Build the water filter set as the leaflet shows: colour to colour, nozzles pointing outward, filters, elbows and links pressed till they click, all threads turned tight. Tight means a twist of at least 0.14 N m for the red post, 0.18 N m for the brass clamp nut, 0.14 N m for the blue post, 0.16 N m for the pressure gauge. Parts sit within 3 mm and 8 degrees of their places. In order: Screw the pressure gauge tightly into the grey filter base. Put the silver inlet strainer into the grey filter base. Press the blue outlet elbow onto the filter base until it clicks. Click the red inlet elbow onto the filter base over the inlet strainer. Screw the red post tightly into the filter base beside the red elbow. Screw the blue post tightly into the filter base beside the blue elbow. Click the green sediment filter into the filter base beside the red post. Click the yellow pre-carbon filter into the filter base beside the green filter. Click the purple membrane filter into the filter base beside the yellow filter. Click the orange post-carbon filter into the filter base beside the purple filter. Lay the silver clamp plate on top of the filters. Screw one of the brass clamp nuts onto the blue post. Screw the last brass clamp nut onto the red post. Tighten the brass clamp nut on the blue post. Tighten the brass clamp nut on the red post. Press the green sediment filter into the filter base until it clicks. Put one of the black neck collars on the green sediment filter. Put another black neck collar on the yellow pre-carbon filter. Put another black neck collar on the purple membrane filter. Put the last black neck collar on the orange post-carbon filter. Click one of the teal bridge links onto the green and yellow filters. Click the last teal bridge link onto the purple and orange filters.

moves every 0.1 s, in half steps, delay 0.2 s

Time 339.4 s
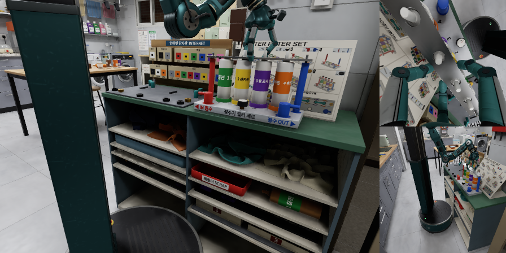C521 R559505447499600496400499508048t500471650i536521653m477513650e494481420

R498502498
hold
hold
R500498500500500500500
hold
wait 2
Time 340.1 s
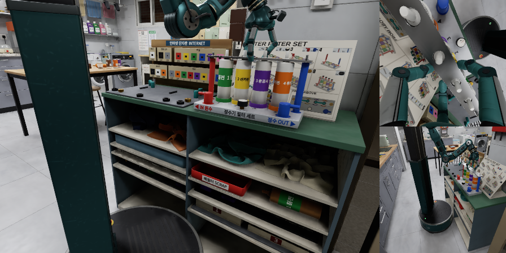C521 R559505447498600496400498508047t500471650i536521653m478513650e495481420

R500500500t500505498i477487492m510494496
R498504498t500497500i486492496m501500499
Rt500486502i499500499m487507502
R498504498t500481502i506503499m481511503
Rt500482502i506504499m479512503
Rt500492501i506503500
Rt500498500i502501500m495503500
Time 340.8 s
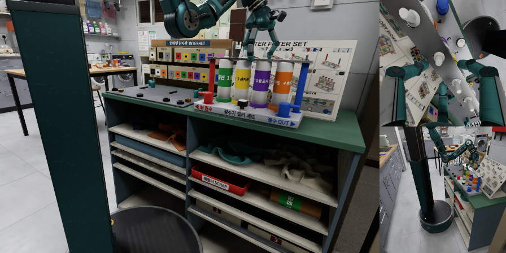C521 R559506447498600496400498508069t500456652i539522652m466520652e494481420

Rm500500499
Rm502499500
R500500500507498497500
R500492500509498495500
R498472498
R491454503
